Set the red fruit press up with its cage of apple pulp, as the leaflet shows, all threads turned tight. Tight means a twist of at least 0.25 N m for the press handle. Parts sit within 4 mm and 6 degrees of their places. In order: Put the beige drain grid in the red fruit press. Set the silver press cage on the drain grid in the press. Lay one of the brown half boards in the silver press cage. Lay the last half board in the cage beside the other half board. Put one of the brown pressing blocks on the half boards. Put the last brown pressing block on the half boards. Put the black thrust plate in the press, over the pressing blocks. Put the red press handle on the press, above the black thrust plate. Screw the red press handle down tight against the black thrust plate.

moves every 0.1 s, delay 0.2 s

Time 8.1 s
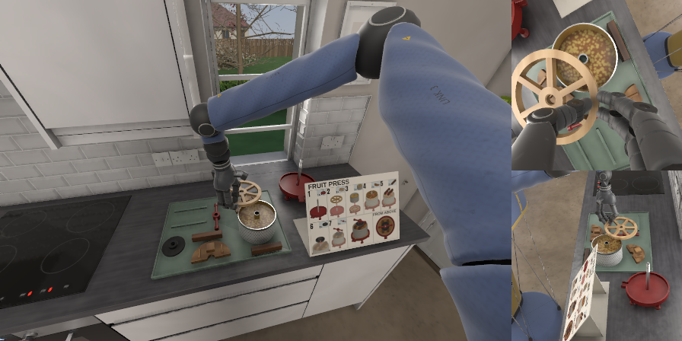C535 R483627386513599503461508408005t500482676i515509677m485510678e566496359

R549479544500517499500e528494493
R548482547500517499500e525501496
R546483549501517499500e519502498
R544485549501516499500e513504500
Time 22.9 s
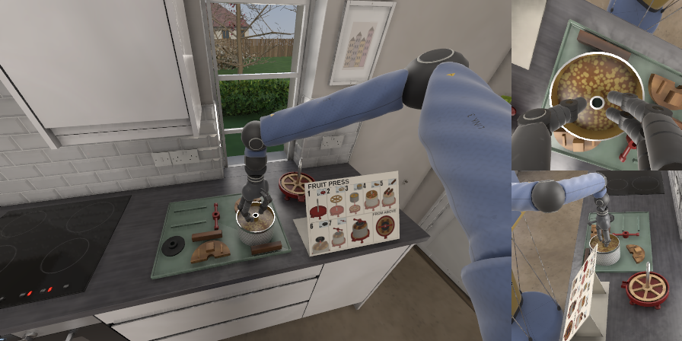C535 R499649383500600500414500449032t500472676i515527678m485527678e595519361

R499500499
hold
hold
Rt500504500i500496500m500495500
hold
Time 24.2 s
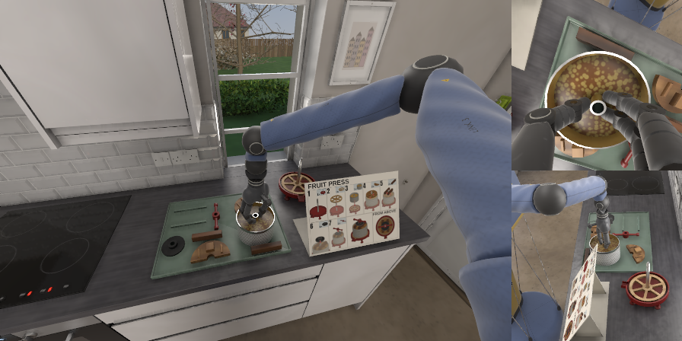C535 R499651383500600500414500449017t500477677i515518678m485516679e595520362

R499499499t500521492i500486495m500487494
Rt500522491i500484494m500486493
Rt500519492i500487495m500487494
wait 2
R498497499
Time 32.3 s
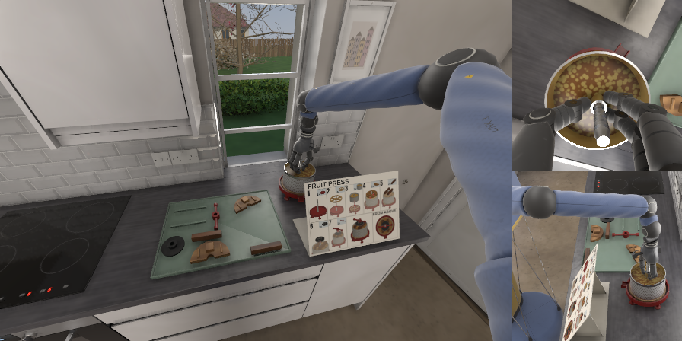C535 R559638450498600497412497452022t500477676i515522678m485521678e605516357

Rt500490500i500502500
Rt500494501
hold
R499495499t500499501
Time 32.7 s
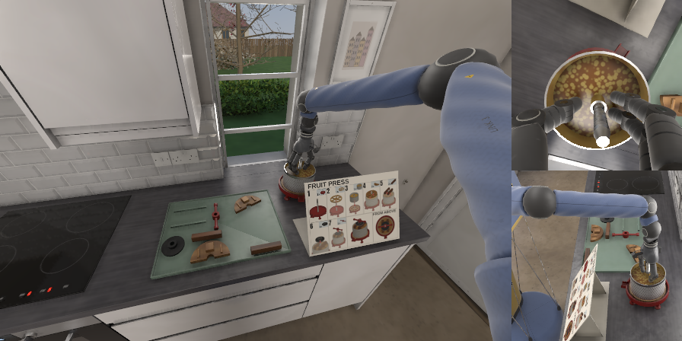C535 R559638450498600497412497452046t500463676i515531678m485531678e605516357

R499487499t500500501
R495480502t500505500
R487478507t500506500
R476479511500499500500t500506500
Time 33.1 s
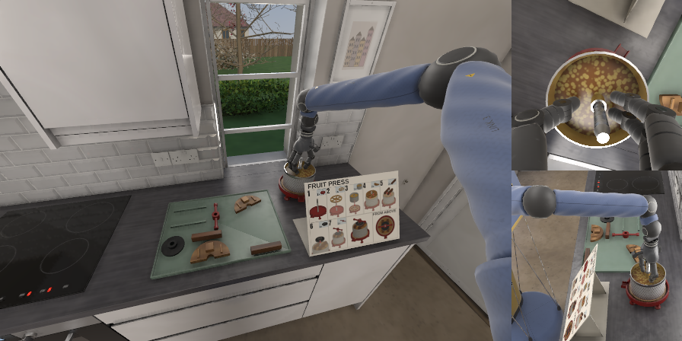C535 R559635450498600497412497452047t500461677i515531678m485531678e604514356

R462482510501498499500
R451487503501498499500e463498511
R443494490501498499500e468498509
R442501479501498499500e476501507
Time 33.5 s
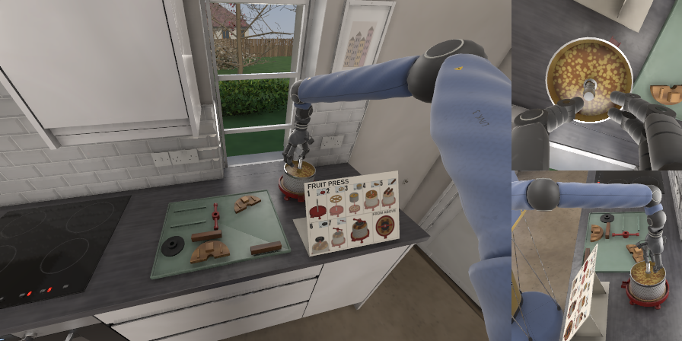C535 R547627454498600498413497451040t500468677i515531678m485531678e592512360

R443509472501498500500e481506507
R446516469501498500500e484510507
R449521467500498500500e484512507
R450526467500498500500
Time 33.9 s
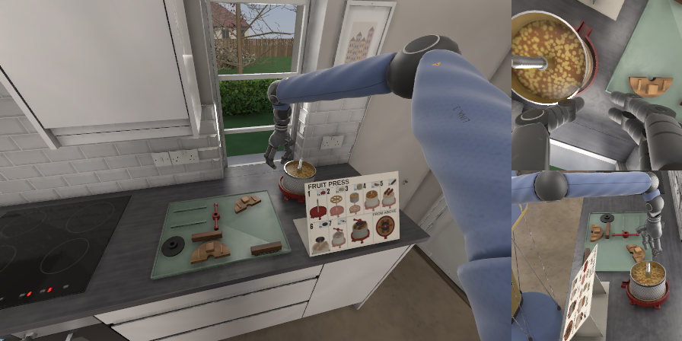C535 R523630446500600499414499448040t500468677i515531678m485531678e585512362

R452531468
R454533470501499500500
R457534473
R461531477500499501500e476522509
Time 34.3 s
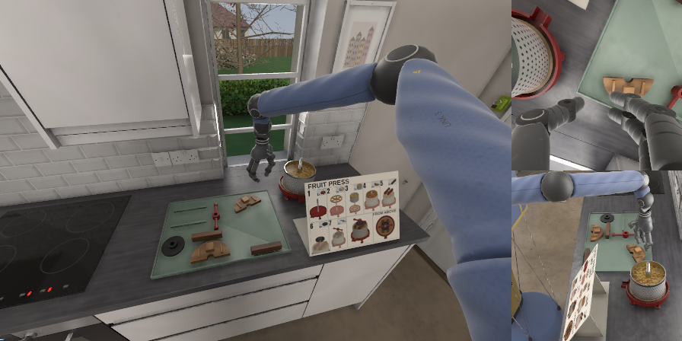C535 R502642433501600499416500446040t500468677i515531678m485531678e577519365

R468524485
R478513492
R489505496
R497500498
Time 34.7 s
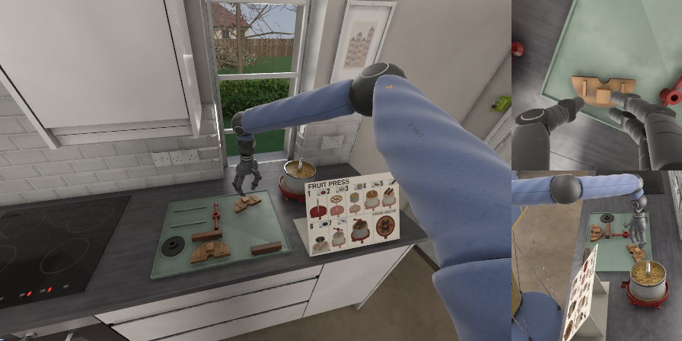C535 R488654426500600500416500445040t500468677i515531678m485531678e569525368

hold
hold
hold
R499508499
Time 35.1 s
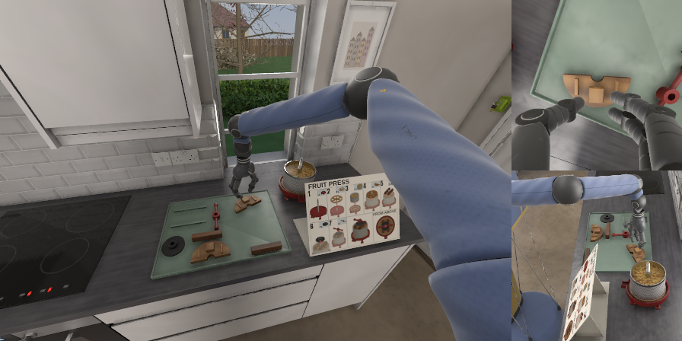C535 R486655425500600500416500445040t500468677i515531678m485531678e569526368

R499517499
R500521499
R500519499
R499514498
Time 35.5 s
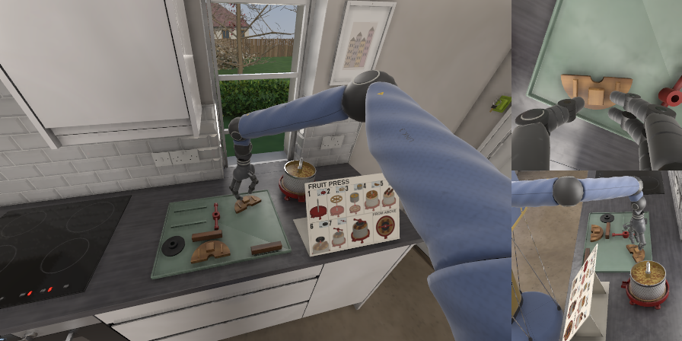C535 R486660425500600500416500445040t500468677i515531678m485531678e568530369

R498509498
hold
R499501499
hold
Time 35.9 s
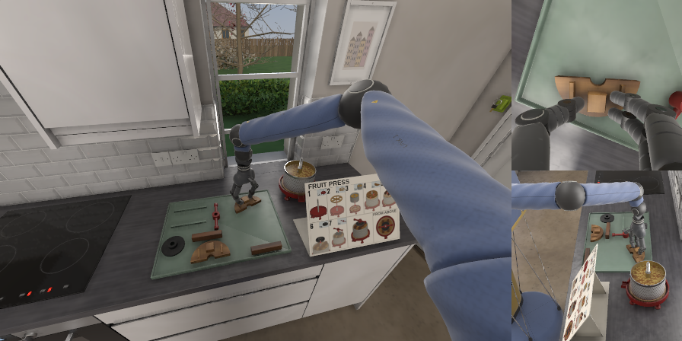C535 R486666425500600499416500445040t500468677i515531678m485531678e568533370

hold
Rt500504500i500496500m500496500
Rt500505500m500495500
Rt500505500i500496500m500495500
Rt500505500i500496500m500495500
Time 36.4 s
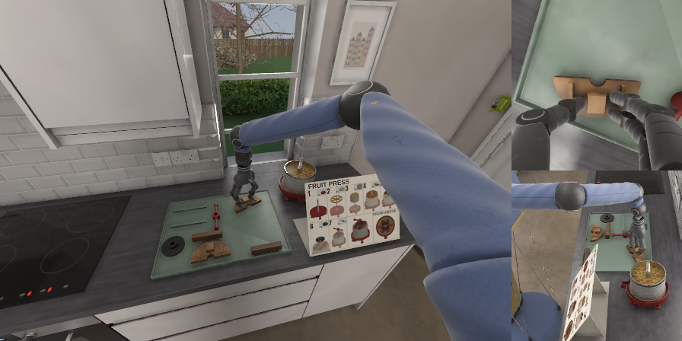C535 R486666425500600500416500445035t500471677i515528678m485528678e568533370

Rt500501500i500496500m500495500
Rt500499500i500496500m500499500
Rt500506498i500497499m500496498
Rt500518494i500490497m500489496
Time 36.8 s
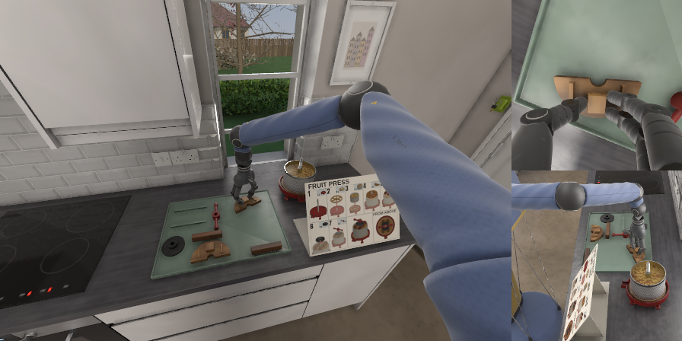C535 R486666425500600500416500445030t500472677i515525678m485525679e568533370

Rt500528489i500483494m500481493
Rt500528487i500480492m500479492
R499496498t500528488i500479492m500478492
R499488498t500527488
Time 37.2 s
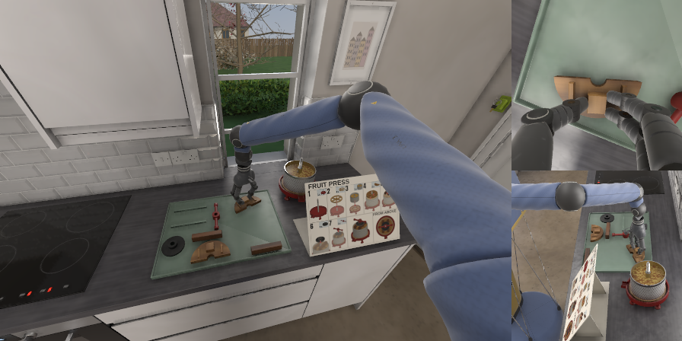C535 R486666425500600500416500445026t500476676i515525678m485524678e568534370

R500476500e499487498
R505461504e501477496
R511450510500502499500e504473494
R520445519500504499500e509472492
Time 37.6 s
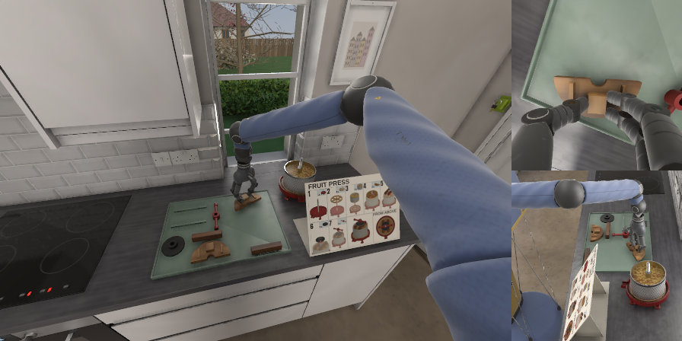C535 R487657426500600500416500445026t500476676i515525678m485524678e569527368

R528446527500506500500e510474492
R535450533500508500500
R539456536500508499500
R543462538500509499500
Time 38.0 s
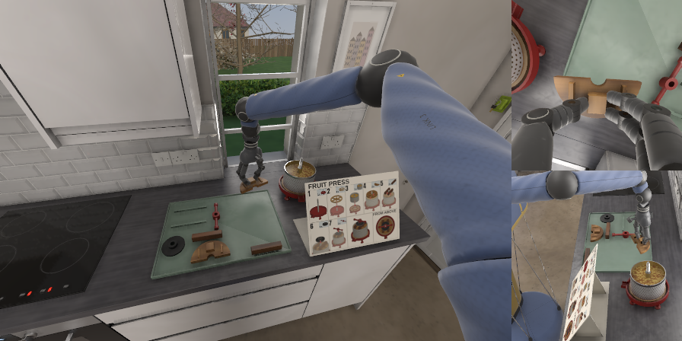C535 R498635437500600500412500452026t500476676i515525678m485524678e575515365

R546467539500511499500
R549475539500512500500
R553482538501513500500e499503502
R558490533501515499500
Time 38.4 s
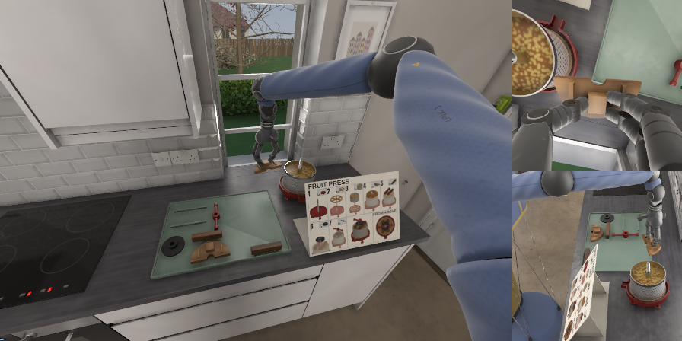C535 R519622453499600500406499466026t500476676i515525678m485524678e578512363

R561495526501516499500
R562502513501517499500
R559506501500516499500
R545507490500512499500
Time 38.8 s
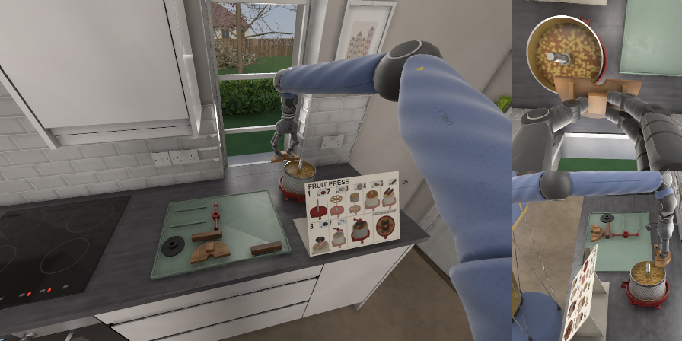C535 R541619464499600500401499486026t500476676i515525678m485524678e581513363

R528505485501508499500e527504494
R511502489501505499500e513503497
R502499495e499503501
hold
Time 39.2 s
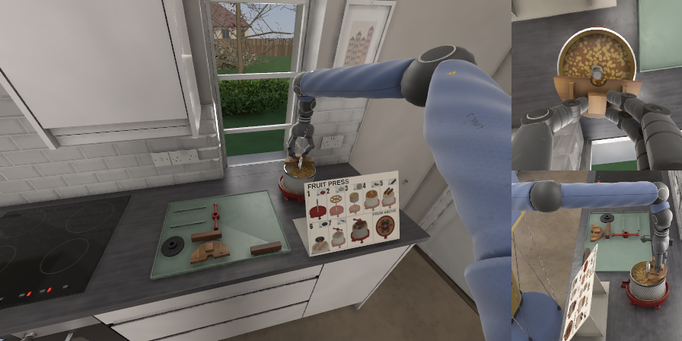C535 R558623461500600501400500503026t500476676i515525678m485524678e597515359

hold
R500502499500499501500
R501505498
R500506498
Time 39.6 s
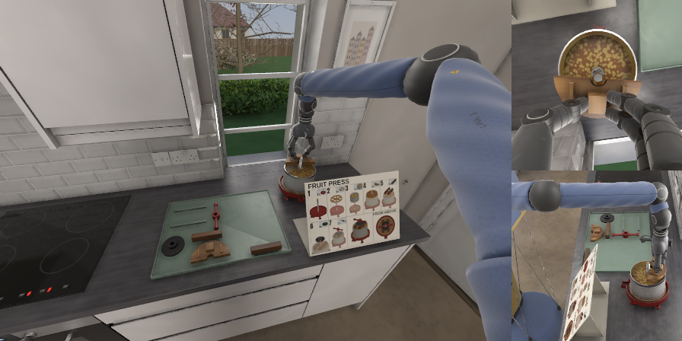C535 R559623461500600500400500503026t500476676i515525678m485524678e598515359

R498505498
R497503497
R498501496
R499500495
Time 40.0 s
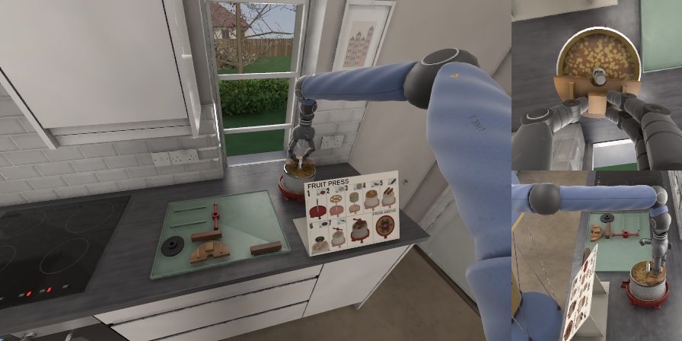C535 R558626460499600500400499502026t500476676i515525678m485524678e599517359

R500500495
R500501497
R499503498
R498507498
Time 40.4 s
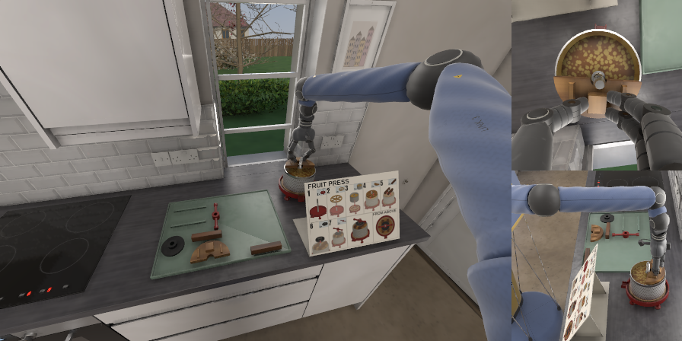C535 R559627459499600501400499502026t500476676i515525678m485524678e600517359

R499510498
R499511498
R499509499
R499504499
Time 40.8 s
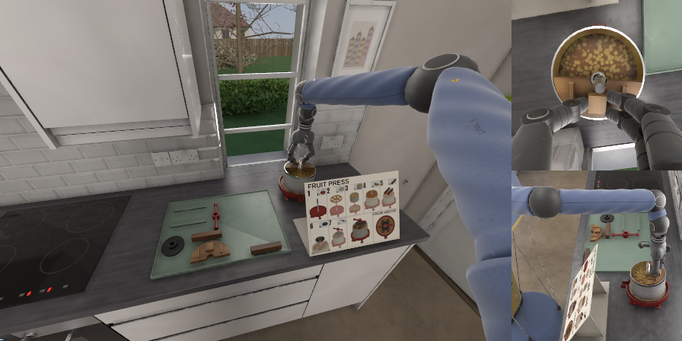C535 R558632459499600500400499502026t500476676i515525678m485524678e600520359

hold
hold
hold
hold
R499498498
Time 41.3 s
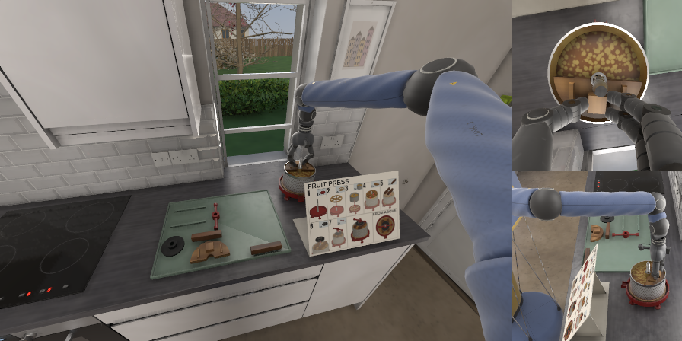C535 R558633459499600500400499502026t500476676i515525678m485524678e600521360

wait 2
R499497499500500500500
hold
R499498498
Rt500514495i500489496m500488496
Rt500499500i500499500m500499500
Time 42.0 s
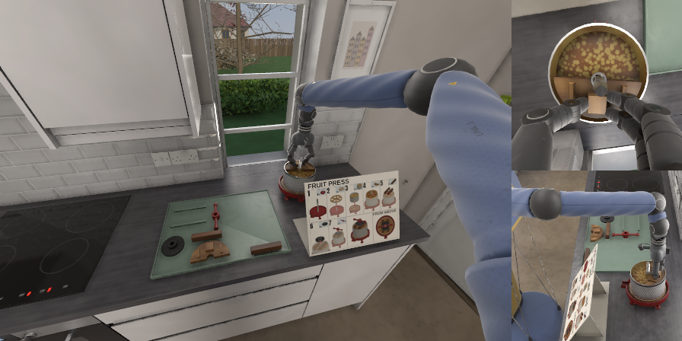C535 R559633459499600500400499502026t500476676i515525678m485524678e601521360

Rt500499500i500501500m500501500
Rt500498500i500503500m500503500
Rt500498500i500504500m500504500
Rt500495500i500505500m500505500
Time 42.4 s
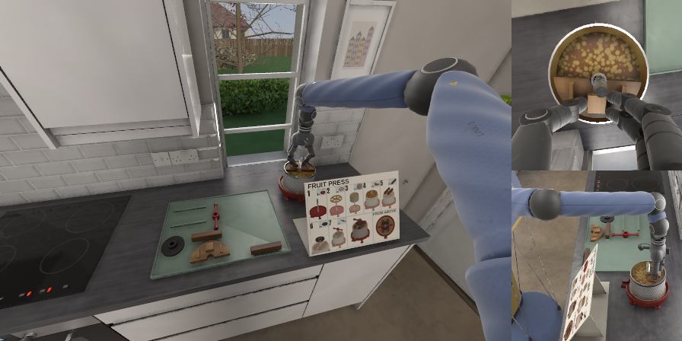C535 R559633459499600500400499502031t500473677i515527678m485526678e601521360

Ri500503500m500503500
hold
hold
hold
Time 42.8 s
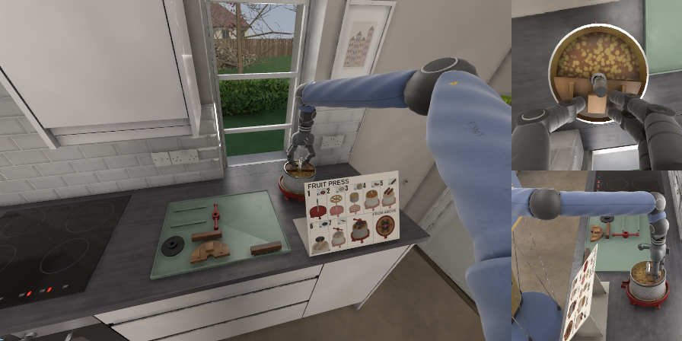C535 R559633459499600500400499502039t500469677i515530678m485530678e601521360

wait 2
R498493499t500499500
R498484499
R490479500
R477481500500499500500
R460488496500497500500e472496508
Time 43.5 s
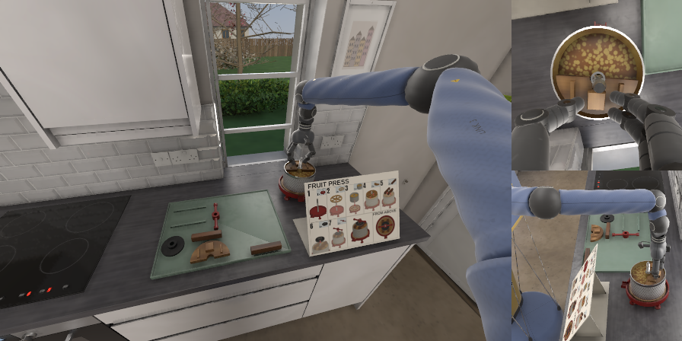C535 R557628459499600501400499502040t500468677i515530678m485530678e599518359

R446493489500496500500e471496508
R441498477500496500500
R443503466500496500500
R449507458500496500500
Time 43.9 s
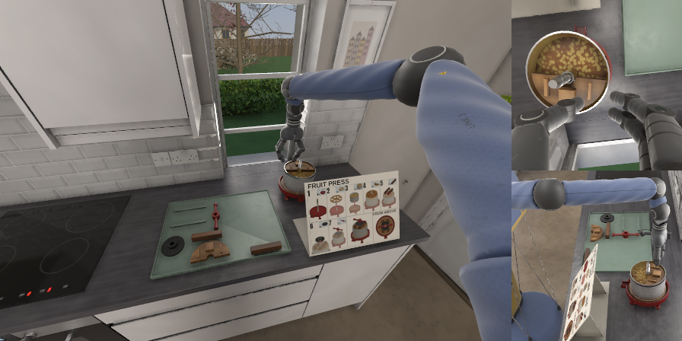C535 R537626455499600500400499497040t500468677i515530678m485530678e591515361

R452510454499496500500e496504502
R454512451499496500500e496503502
R456513449499496500500e497505502
R458513447499497501500e497507503
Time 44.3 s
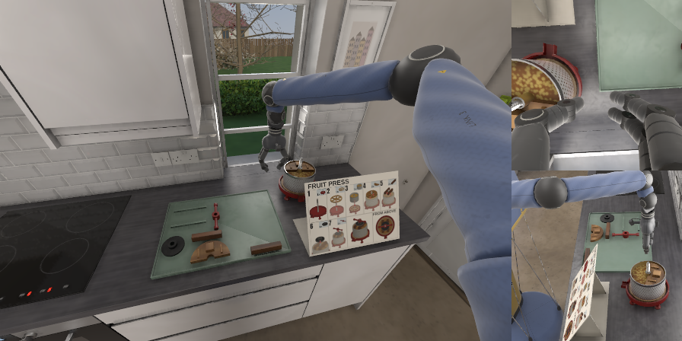C535 R516630437500600500400500492040t500468677i515530678m485530678e590515362

R460514446499497501500
R461514446500497500500
R461515446499497500500
R461514446499497500500e485510506
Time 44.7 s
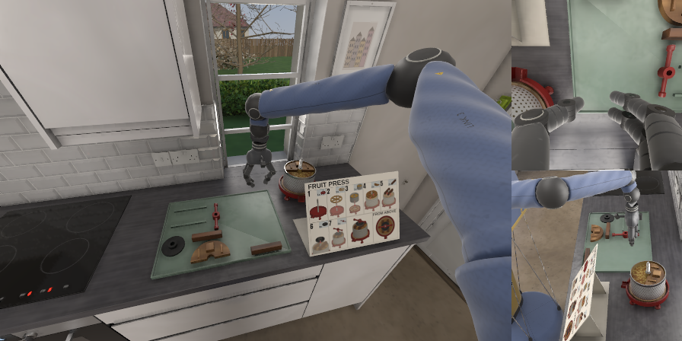C535 R499637415500600501401500487040t500468677i515530678m485530678e588518363

R461514446499497501500e482509506
R461514446e478511507
R460514446499498500500e474512508
R460514447499498500500e470513508
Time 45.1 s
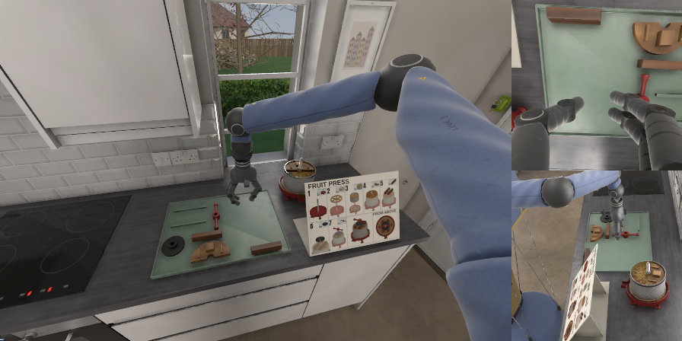C535 R483643393500600500401500483040t500468677i515530678m485530678e581521366

R459515448499498500500e466512507
R459514449500498500500
R459514450500498500500
R463512458499498501500
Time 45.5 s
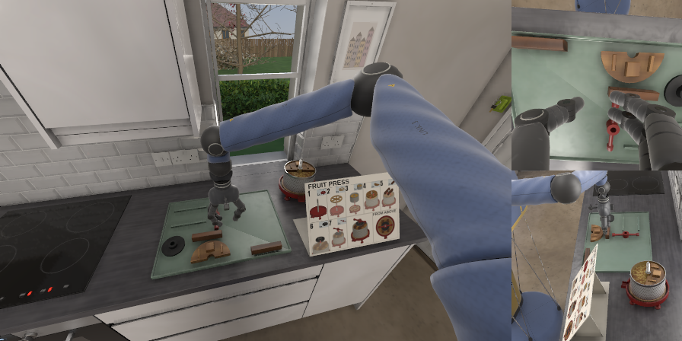C535 R466650371501600500402501480040t500468677i515530678m485530678e565525369

R471510470
R482506482
R492502492
hold
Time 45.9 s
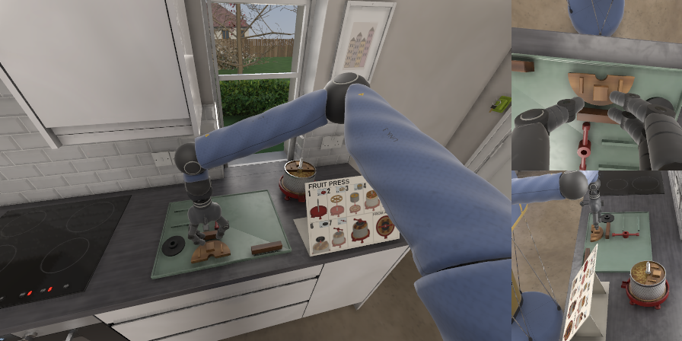C535 R454654358500600500402500479040t500468677i515530678m485530678e553530370

hold
hold
hold
R498508500
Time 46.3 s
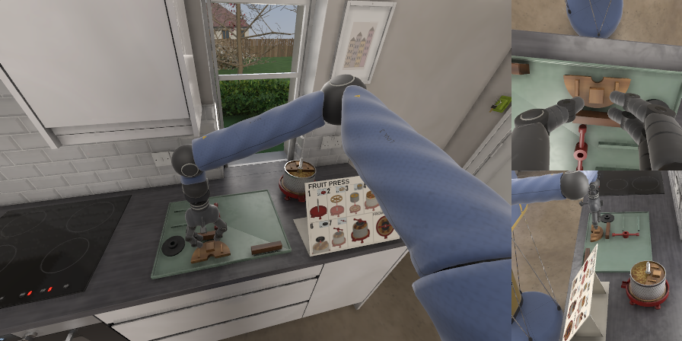C535 R453654358500600500402500479040t500468677i515530678m485530678e553530370

R498517500e494510501
R499522500501499499500e494512502
R500519500
R499515499500500500500
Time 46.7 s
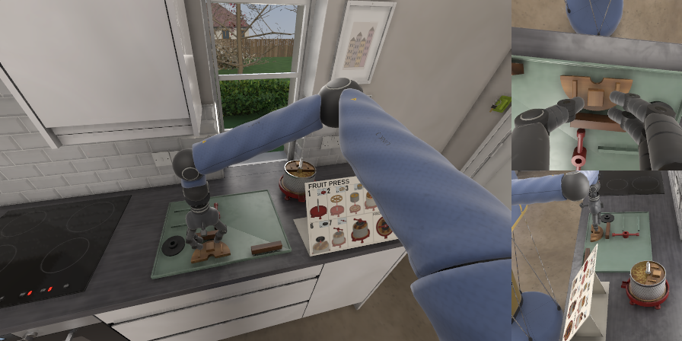C535 R453661358500600500402500478040t500468677i515530678m485530678e551533371

R499510498
R500505498
hold
hold
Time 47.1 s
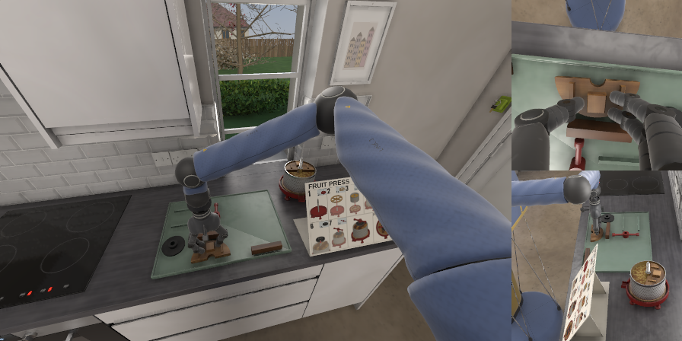C535 R453666358500600500402500478040t500468677i515530678m485530678e551537371

hold
Rt500505500i500495500m500495500
hold
Rt500505500m500495500
Rt500505500i500495500m500495500
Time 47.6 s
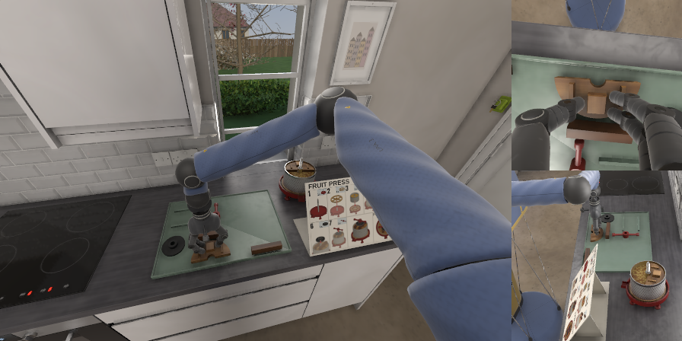C535 R453666358500600500402500478034t500471677i515527678m485527678e551537371

Rt500505500i500495500m500495500
Rt500501500i500500501m500499500
Rt500510496i500493497m500492497
Rt500520491i500485494m500485494
Rt500528488i500479492m500478492
Rm500479492
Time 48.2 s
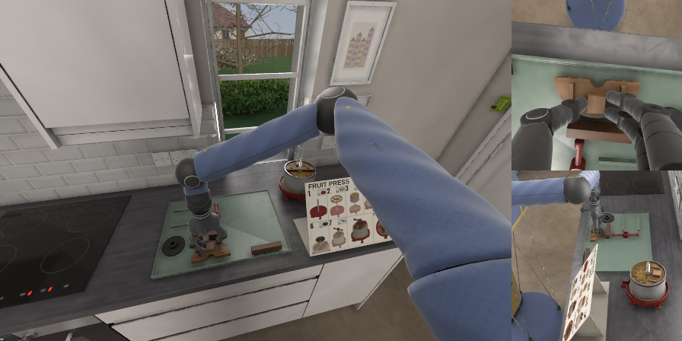C535 R453666358500600500402500478026t500475676i515524678m485524678e551537371

R499493499
R499484499i500479492m500479492
R502475500500498500500t500522490i500481493
R507469501500493500500t500515494i500487496m500486496e512475496
R518465507501485500500t500508498i500492498m500492498e523471495
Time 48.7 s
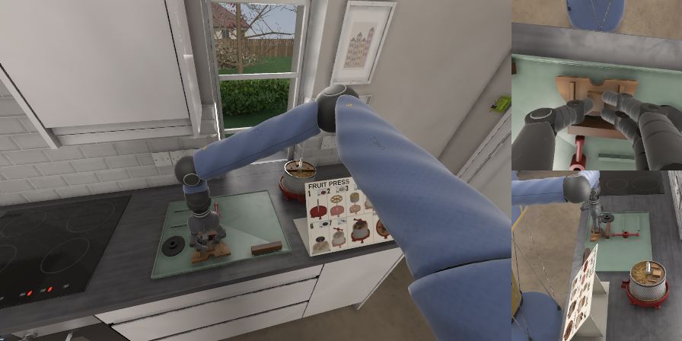C535 R453662358500600500403500478000t500494669i515510673m485509673e552534371

R530469513500476500500t500487509i500509506m500509506e533472494
R523482511500482500500t500490507i500506505m500505505
R509494504500493500500t500493506i500504504
Rt500500502i500499502m500498502
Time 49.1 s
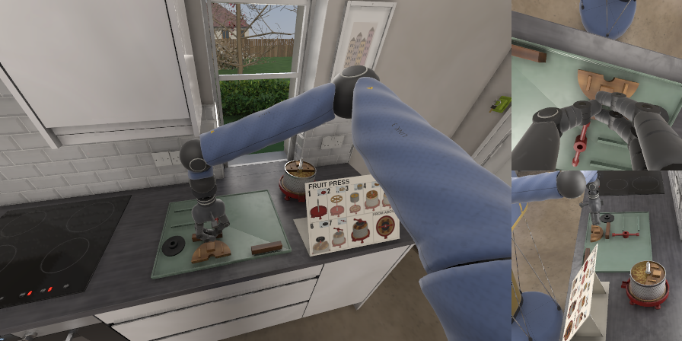C535 R463649363500600501411500454000t500492673i515510675m485510675e563522368

Rt500503501i500496501m500496501
R498499499500500499500t500504500i500495500m500495500
Rt500503499i500497499m500497499
Rt500513494i500489495m500489495
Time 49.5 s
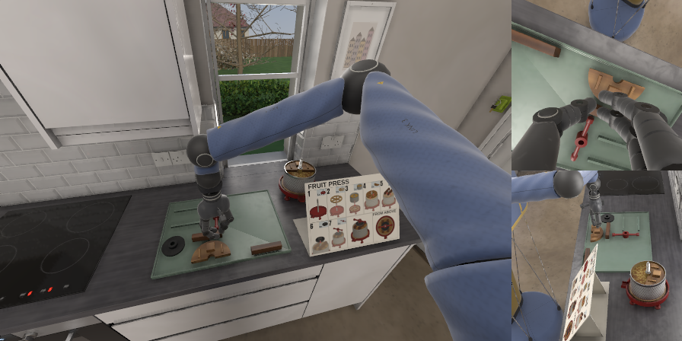C535 R463649363500600500412500452000t500489677i515511678m485510679e562522368

R498500498500501500500t500514493i500489495m500489495
R492503496500505500500t500501497i500500498m500500498
R486507494500510500500t500483501i500517501m500516501
R481510491500515500500t500480502m500524501
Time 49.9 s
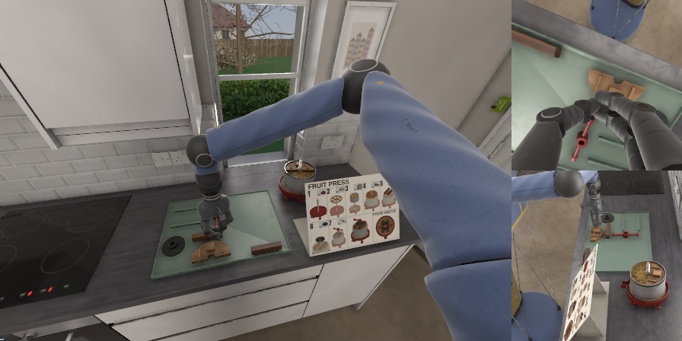C535 R463649363500600500412500453000t500495674i515505676m485505677e561523369

R480511490500516500500t500477503i500522502m500523502
R483509491500513500500
R489506494500509500500
R494502497m500502500
